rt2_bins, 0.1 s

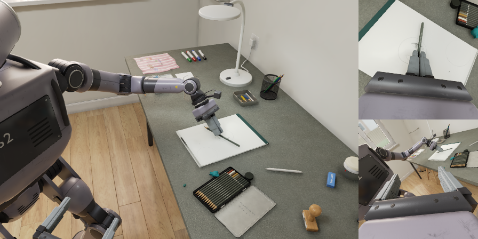R 431 -78 251, -24 96 -13, 94 20 -29, 94. L 483 540 26, 67 -18 -72, -27 -96 -1, 6. Camera 734 -274 737, -36 70 -61, 89 46 0

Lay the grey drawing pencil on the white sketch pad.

0 128 128 128 128 128 128 0 128 128 128 128 128 128 191
